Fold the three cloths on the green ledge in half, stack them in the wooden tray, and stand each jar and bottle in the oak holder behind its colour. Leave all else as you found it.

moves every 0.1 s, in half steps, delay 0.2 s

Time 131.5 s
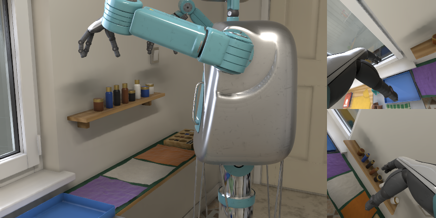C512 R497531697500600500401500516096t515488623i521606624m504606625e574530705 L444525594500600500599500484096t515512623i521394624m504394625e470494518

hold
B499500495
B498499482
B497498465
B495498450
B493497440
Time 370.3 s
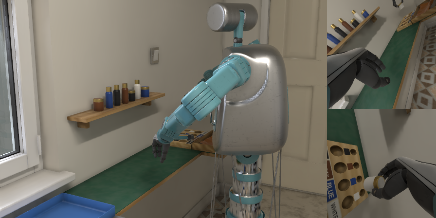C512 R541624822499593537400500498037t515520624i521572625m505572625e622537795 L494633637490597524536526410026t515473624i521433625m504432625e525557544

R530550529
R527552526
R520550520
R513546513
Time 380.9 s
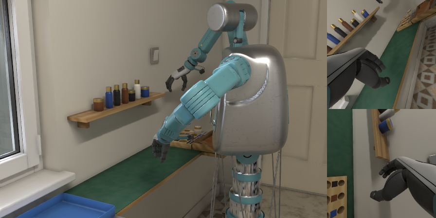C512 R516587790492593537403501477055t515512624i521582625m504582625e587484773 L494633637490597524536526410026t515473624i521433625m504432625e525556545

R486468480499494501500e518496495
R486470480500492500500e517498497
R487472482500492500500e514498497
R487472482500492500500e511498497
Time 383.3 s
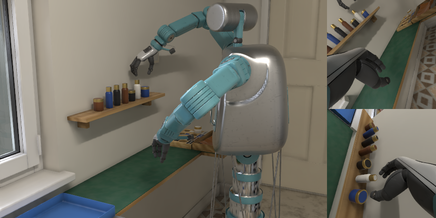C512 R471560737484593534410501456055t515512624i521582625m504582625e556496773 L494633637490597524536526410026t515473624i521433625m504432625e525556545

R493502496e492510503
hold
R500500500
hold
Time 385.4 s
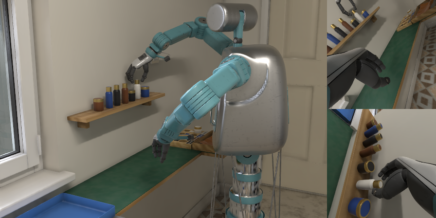C512 R467568735483593533410500455038t515520624i521573625m504574625e549507778 L494633637490597524536526410026t515473624i521433625m504432625e525556545

hold
hold
hold
Rt500503500i500496500m500496500
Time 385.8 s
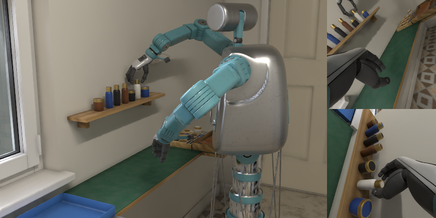C512 R467569735484593534410500455038t515520624i521573625m504573625e548509779 L494633637490597524536526410026t515473624i521433625m504432625e525556545

Rt500504500i500495500m500495500
Rm500495500
Rt500503500i500495500m500495500
Rt500503500i500495500m500495500
Ri500495500m500495500
Rt500503500i500495500m500495500
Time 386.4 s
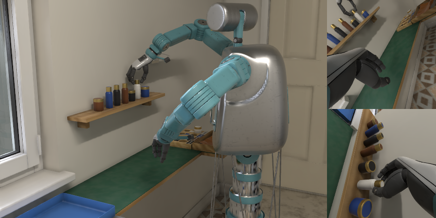C512 R467569735484593534410500455028t515524624i521567625m504567625e548509779 L494633637490597524536526410026t515473624i521433625m504432625e525556545

Rt500503500i500495500m500495500
Rt500503500i500495500m500495500
Rt500499500i500495500m500499500
Ri500495500
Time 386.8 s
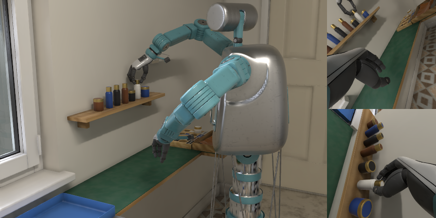C512 R467569735484593534410500455020t515527624i521561625m504562626e548509779 L494633637490597524536526410026t515473624i521433625m504432625e525556545

Ri500495500
Rt500504499i500499499m500498499
Rt501509499i500498499m500496499
Rm500497499
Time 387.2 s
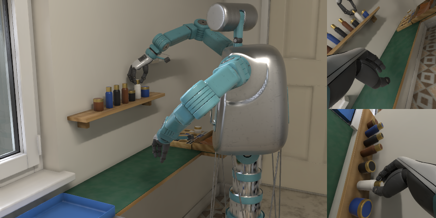C512 R467569735484593534410500455019t515525624i521557626m504561626e548509779 L494633637490597524536526410026t515473624i521433625m504432625e525556545

Ri500497499m500497499
Rt500508498i499495498m500496498
hold
Rt500510498i499494498m500494498
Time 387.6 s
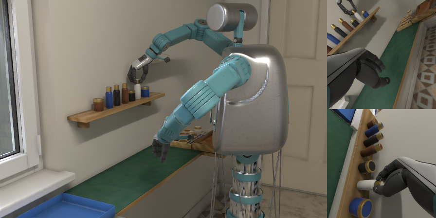C512 R467569735484593534410500455016t516528624i521557625m504561626e548509779 L494633637490597524536526410026t515473624i521433625m504432625e525556545

hold
hold
hold
R500492500
R501484499
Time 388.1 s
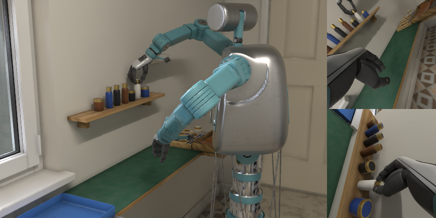C512 R467569735484593534410500455015t515528625i521557625m504560626e548509779 L494633637490597524536526410026t515473624i521433625m504432625e525556545

R506476497500500497500
R515474496
R532480492
R551488491t500512497i500494498m501494498
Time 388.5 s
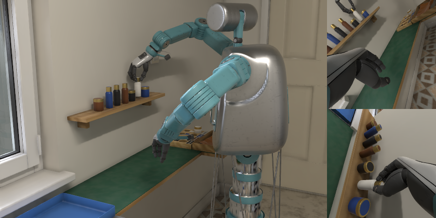C512 R468565735485593534411502455015t515528625i521557625m504560626e550507778 L494633637490597524536526410026t515473624i521433625m504432625e525556545

R564494495t500513497i500493498
R568498502500502500500t500514496
R561500526500504500500m500493497e550510535
R553500549500506497500e556522543
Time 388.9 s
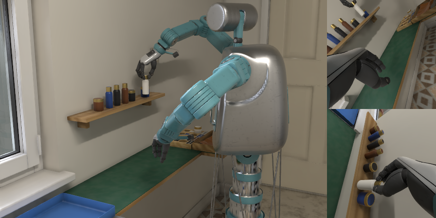C512 R481563734484593534410501456015t515528625i521556625m504560626e558505782 L494633637490597524536526410026t515473624i521433625m504432625e525556545

R545502563500506497500
R539502566500508500500
R535502567500510500500
R534502569501510499500
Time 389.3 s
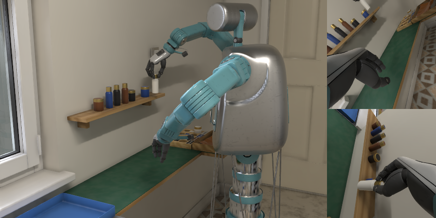C512 R491564746486593534408501460014t515529624i521556625m503560626e570510791 L494633638490597524535526410026t515473624i521433625m504432625e525556545

R531502569501512499500
R529502570500516500500
R526504570500518500500e547544521
R526504570501518499500e541546518
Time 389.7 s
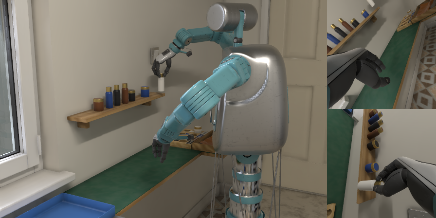C512 R498564761489593535405501469014t516529624i521556625m503560626e582518797 L494633637490597524536526410026t515473624i521433625m504432625e525556545

R525504572501520499500
R526506570500522500500
R528514569500522500500
R528524566501522499500
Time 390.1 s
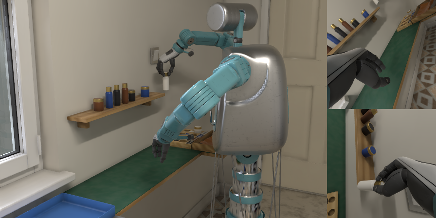C512 R503565776495593536402501483014t516529624i521556625m503560626e591528801 L494633637490597524536526410026t515473624i521433625m504432625e525556545

R526532562501522499500
R525540558500524500500
R525546555500524500500
R523550553500522500500
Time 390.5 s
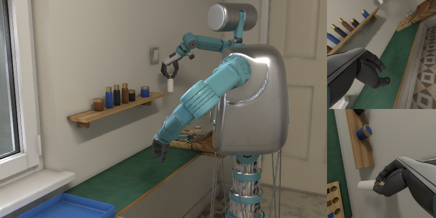C512 R509572790501593536400501499014t516529624i521556625m503560626e598538802 L494633637490597524536526410026t515473624i521433625m504432625e525556545

R522550552500522500500
R523552551501524499500
R523552551501524499500
R522552552500522500500
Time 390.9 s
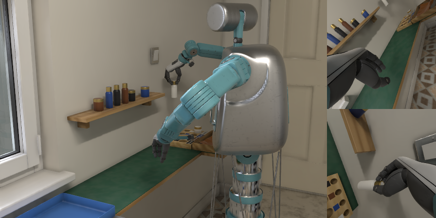C512 R514583801508593535401502516014t516529624i521556625m503560626e604546801 L494633637490597524536526410026t515473624i521433625m504432625e525556545

R522552552501522501500
R522554549501522501500
R522554546500522500500t499513496m501492496
R520556548500522500500
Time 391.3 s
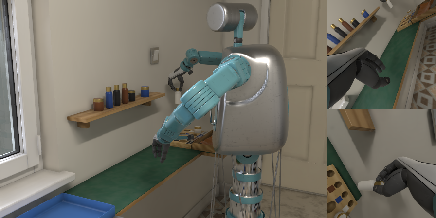C512 R519594812513593534405501532014t516529624i521556625m503560626e608553800 L494633637490597524536526410026t515473624i521433625m504432625e525556545

R520558548500522500500e504500499
R520558545500520500500
R519556544500520500500
R520556545500520500500
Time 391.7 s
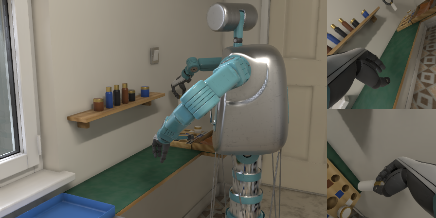C512 R524607822518593531412502547014t515529624i521556625m504560626e609554799 L494633637490597524536526410026t515473624i521433625m504432625e525556545

R520556548501522499500
R520556548503522500500
R520554548501520501500
R522554546500520500500
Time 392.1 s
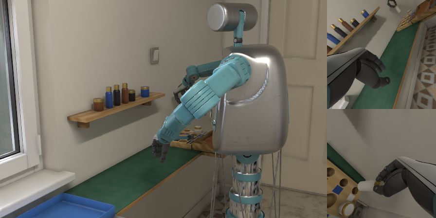C512 R528619832524593528420502561014t515529624i521556625m504560626e607551800 L494633637490597524536526410026t515473624i521433625m504432625e525556545

R517554537500514500500
R512550525500508500500e459472505
R509546514
R504540507
